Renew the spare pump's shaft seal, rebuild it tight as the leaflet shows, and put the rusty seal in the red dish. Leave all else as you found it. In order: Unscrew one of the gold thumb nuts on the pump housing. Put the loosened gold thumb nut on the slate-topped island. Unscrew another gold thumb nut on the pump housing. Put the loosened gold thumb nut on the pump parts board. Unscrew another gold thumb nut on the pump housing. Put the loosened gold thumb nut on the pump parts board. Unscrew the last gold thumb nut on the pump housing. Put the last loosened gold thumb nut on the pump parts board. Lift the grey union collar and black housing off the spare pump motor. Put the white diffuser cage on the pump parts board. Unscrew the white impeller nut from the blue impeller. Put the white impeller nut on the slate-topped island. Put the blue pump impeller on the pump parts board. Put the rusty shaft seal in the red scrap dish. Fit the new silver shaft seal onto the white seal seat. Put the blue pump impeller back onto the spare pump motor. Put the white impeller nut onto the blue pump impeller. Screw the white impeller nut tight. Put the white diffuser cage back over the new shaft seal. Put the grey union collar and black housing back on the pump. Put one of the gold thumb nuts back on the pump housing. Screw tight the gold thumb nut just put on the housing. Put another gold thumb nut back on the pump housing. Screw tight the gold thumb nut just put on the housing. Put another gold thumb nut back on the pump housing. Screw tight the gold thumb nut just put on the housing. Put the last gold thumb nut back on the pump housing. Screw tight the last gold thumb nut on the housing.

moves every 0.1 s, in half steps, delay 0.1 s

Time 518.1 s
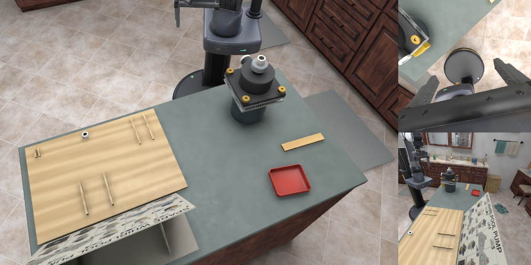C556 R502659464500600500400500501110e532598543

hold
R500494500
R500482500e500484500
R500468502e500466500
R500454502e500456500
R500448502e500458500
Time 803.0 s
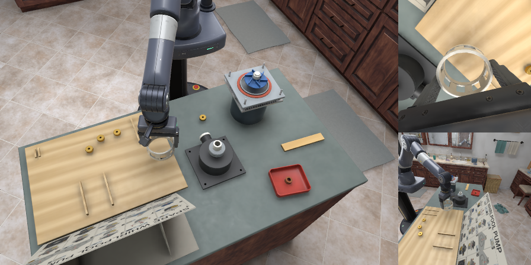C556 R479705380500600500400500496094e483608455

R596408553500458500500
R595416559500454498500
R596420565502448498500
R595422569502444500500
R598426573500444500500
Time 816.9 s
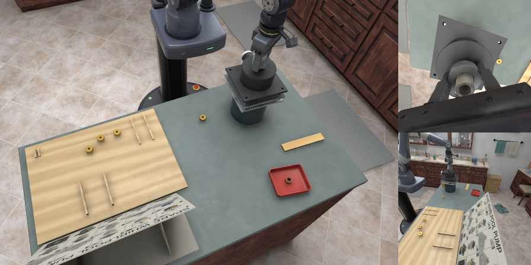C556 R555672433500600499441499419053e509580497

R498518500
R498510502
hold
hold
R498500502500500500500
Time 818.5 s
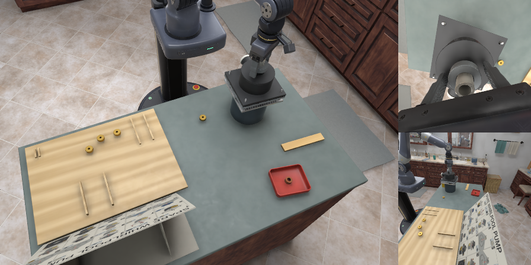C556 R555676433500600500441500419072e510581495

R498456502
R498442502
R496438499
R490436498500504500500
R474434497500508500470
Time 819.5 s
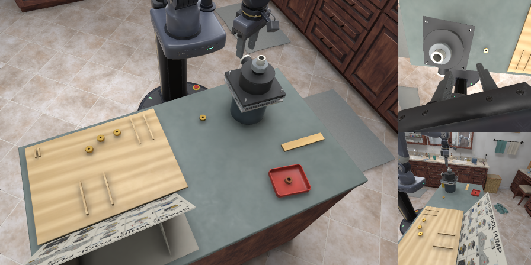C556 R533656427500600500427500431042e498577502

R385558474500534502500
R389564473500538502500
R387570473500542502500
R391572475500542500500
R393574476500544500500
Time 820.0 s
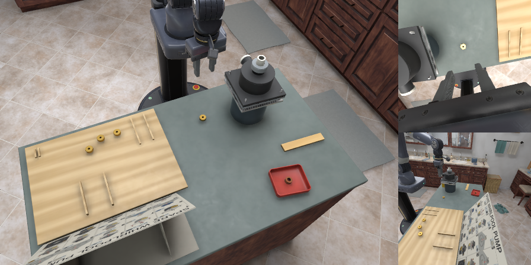C556 R503673419500600500408500460042e491579494

R393574474498546502500
R391574473500546502500
R391572473500544502500
R391572473498542502500
R393570476498538502500
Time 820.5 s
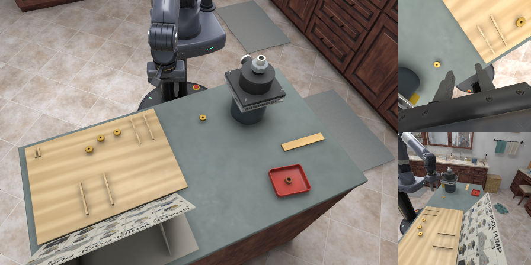C556 R477690413501600501400501497042e483584482

R391572475500536500500
R393570474500532500500
R393568474500528502500
R397562474500524502500
R407556476498520502500
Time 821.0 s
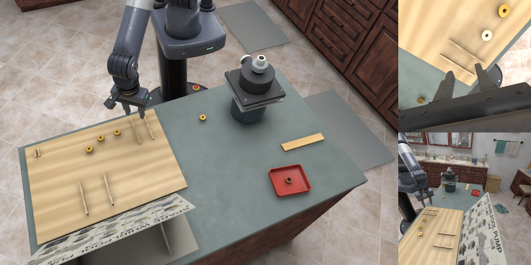C556 R448709405501600501404501528042e468597468

R430544483498516502500
R453528489500510502500
R477514494
hold
hold
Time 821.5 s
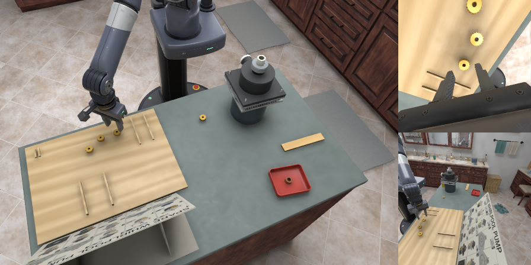C556 R431720401500600500408500540042e458608461

hold
hold
hold
R504498501
hold
hold
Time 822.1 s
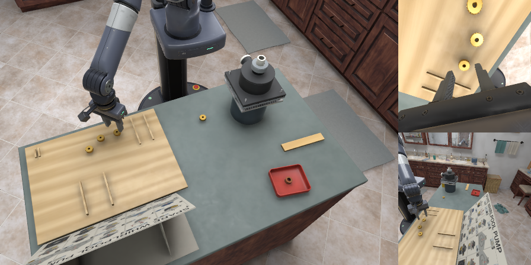C556 R432720401500600500408500540042e458608461

hold
R500522502
R500544502
R500550502
R500542502
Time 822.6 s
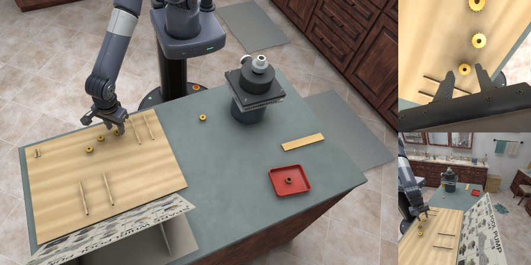C556 R432726401500600500408500540042e457610460

R500524502
hold
hold
R502498500498502500460
R502498500498502500460
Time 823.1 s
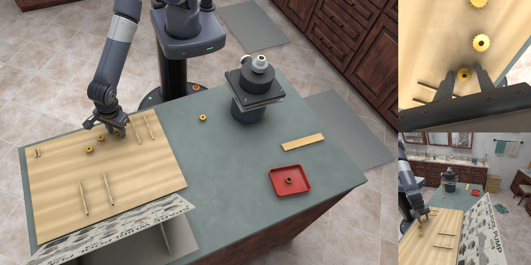C556 R432731401500600500408500540042e456614458

R502498502500500500462
hold
hold
hold
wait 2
R502478500500492500500
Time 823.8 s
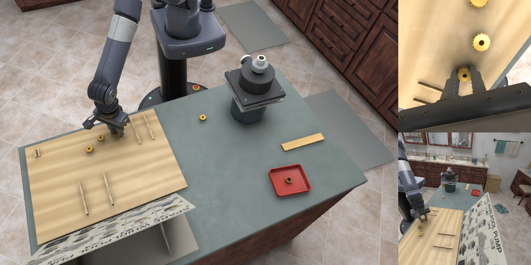C556 R432731401500600500409500541023e456613458

R510454500500480500500
R534434494500462500500
R561426491500444500500
R590424488500424500500
R605432491500412500500
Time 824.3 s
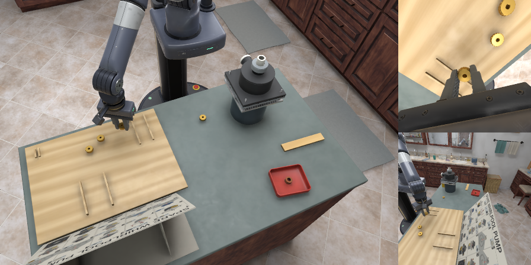C556 R441716399500600500400500507023e462606461

R613440495500400500500
R610446498500394500500
R602452501502392500500
R595456504502394498500
R593458505500392498500
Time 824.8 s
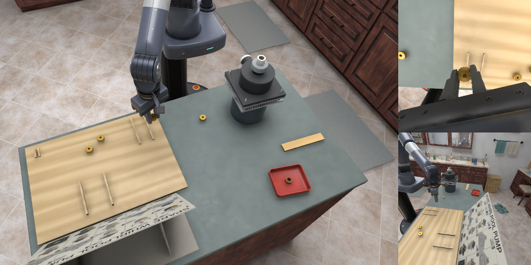C556 R472700399500600500444500417023e481594468

R590460509500390498500
R586462510500392500500
R587460512500392500500
R589460515500392500500
R593460515500392498500
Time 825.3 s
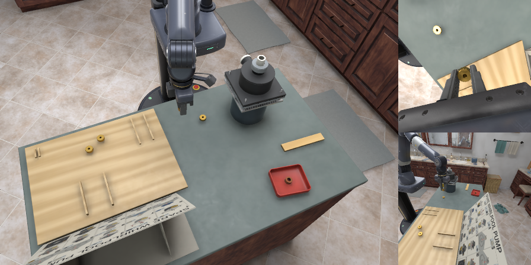C556 R497690401499600500543500410023e491589475

R598460519500394498500
R606460522500394500500
R615460526500396500500
R619466527500404498500
R614478523500418498500
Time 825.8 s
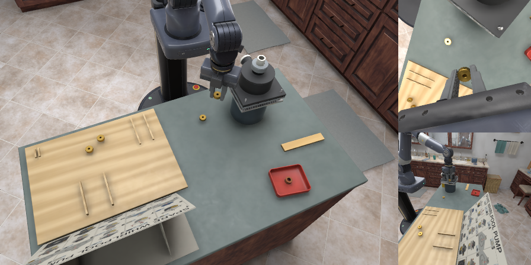C556 R526680407500600500599500483023e502586481

R604490520500432500500
R579498515500452500500
R551502510500470498500
R524500504500486498500
R506500501
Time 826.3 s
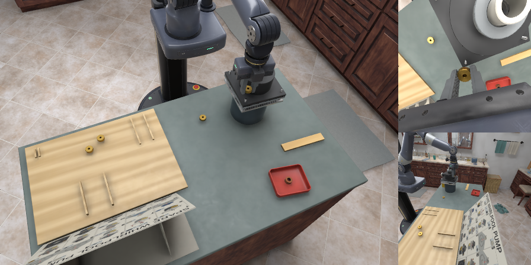C556 R545679411500600500597500523023e510588481

hold
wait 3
R495498503
R493498503
hold
hold
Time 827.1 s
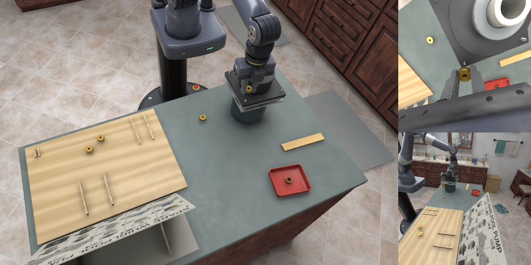C556 R545679411500600500597500523023e510588481

hold
R500518502
R500538502
R500544502
R500536500
R498528502
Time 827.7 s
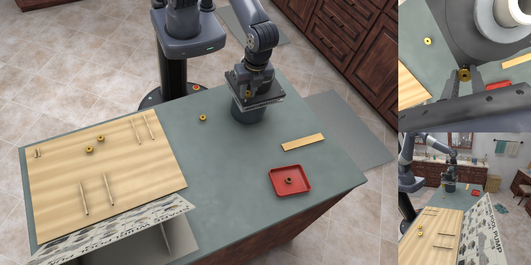C556 R545686411500600500597500523023e511589479

R498524502
R498514502
hold
hold
R500504500500548500500
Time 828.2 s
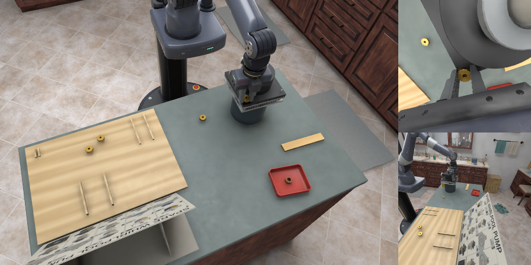C556 R545690411500600500597500523023e512591478

R500504500500598500500
R500504500500618500500
R498504500500622500500
R498504500498624500500
R498504500498622500500
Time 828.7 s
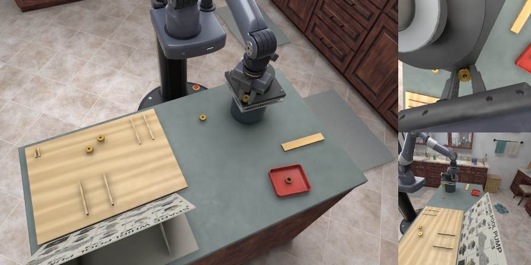C556 R545690411500600500570500429023e512591478

R498504500500620500500
R498504500500622500500
R498504502498622500500
R498504502498622500500
R498504502500622500500
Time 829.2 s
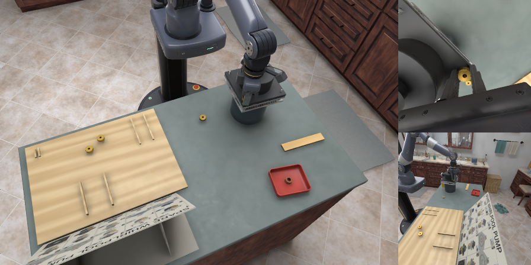C556 R545690411500600500477500403023e512591478

R498502502500620498500
R498502502500622498500
R498502502500622500500
R498502502500620500500
R500502502500622500500
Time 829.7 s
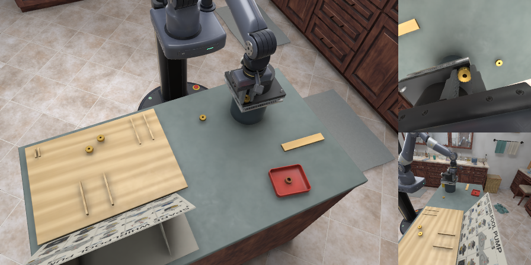C556 R545691411500600500401500490023e512591478

R500502502500622500500
R500502502498622500500
R500502502498620500500
R500502502500622500500
R500502502500620498500
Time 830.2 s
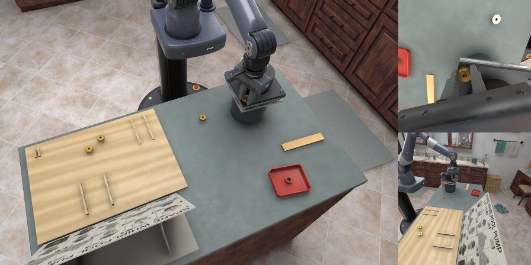C556 R545691411500600500438500579023e512591478

R500502502498622498500
R500502502500622500500
R500502502500622500500
R500502500498622500500
R500502500500614500500
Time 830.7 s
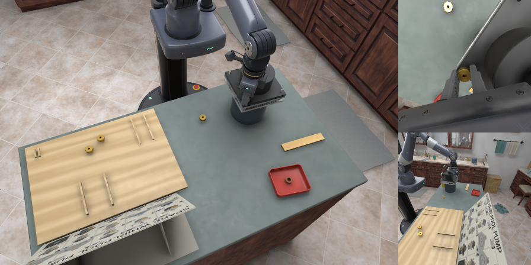C556 R545691411500600500554500584023e512591478

R500502500500572500500
R500502500498526500500
hold
hold
R500502500500502500511
hold
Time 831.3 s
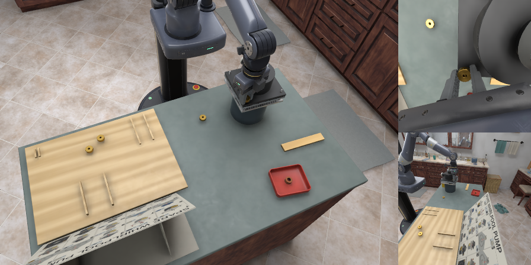C556 R545691411500600500578500563023e512591477

hold
hold
R498498502498490500500
R498496502500450500500
R498494502500406500500
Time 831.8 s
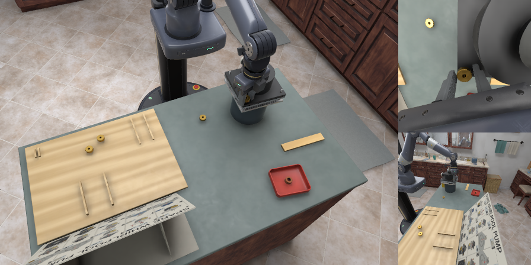C556 R545691411500600500576500564034e512591477

R498494502500384500500
R498492502500380500500
R500494502500380500500
R500498502500380500500
R498500502500378500500
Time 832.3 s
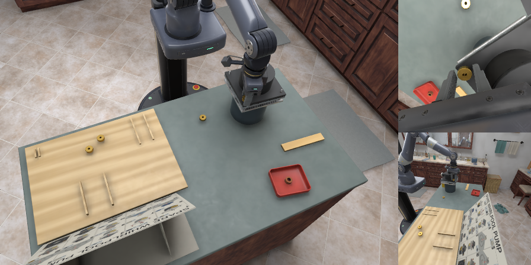C556 R545690411500600500475500597034e512590478

R498498502500382500500
R498498502500380500500
R498498502500382500500
R498500502502380500500
R498500502502378500500
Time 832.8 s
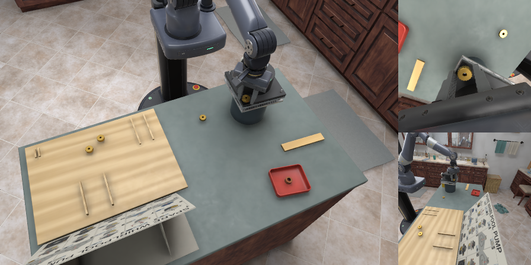C556 R545690411500600500402500519034e511590478

R500498500500382500500
R500498500498380500500
R498498502500378500500
R498498502500380500500
R498498502500382500500
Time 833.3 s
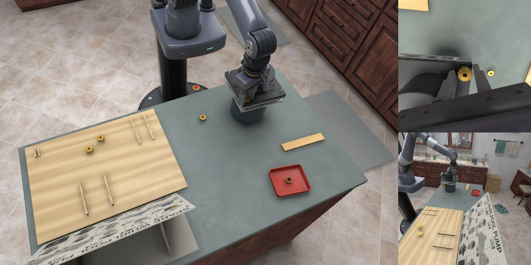C556 R545690411500600500440500420034e511591478

R498498502500380500500
R498500502500380500500
R498500502500380500500
R500498502500380500500
R500498502500380500500
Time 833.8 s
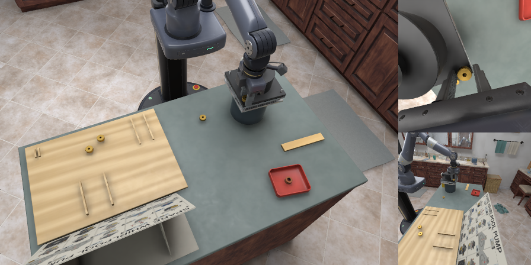C556 R545690411500600500536500407034e511591478

R498498502500380500500
R498498502500378500500
R498498500500380500500
R498500500498388500466
R498500502500430500500
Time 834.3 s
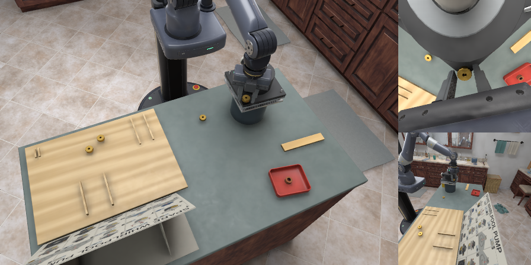C556 R545690411500600500600500503034e512591478

hold
R500498502500496500500
R500498502498508498500
R500500502500550498500
R498500502500596500500
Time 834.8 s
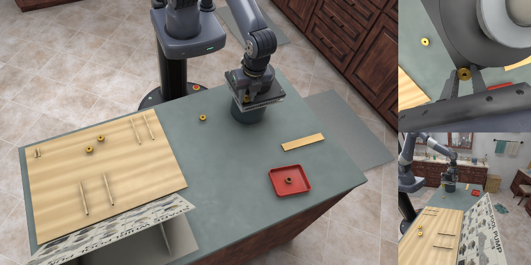C556 R545690411500600500599500516025e512591478

R500502502500616500500
R500502502500618500500
R500504502500618500500
R500504502500620500500
R500504502500622500500
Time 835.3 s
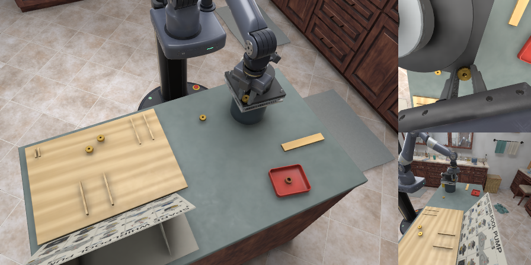C556 R545690411500600500561500421025e512591478

R500502502500620500500
R500502502500620500500
R500502502498620500500
R500502500498620500500
R500502500500620500500
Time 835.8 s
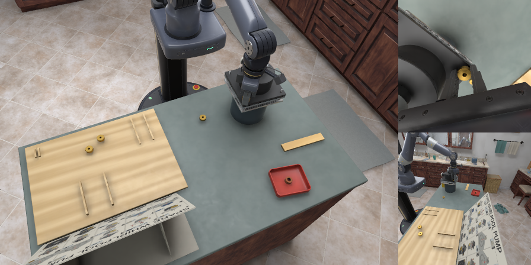C556 R545690411500600500465500406025e512591478

R500502500500622500500
R500502500498622500500
R500502500498622500500
R500502500500618500500
R500502500500618500500
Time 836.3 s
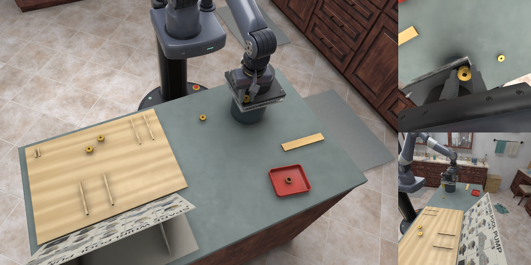C556 R545690411500600500400500502025e512591478

R498502500498620500500
R498502500498620500500
R498502500500620500500
R498502500500620500500
R498502502500620500500
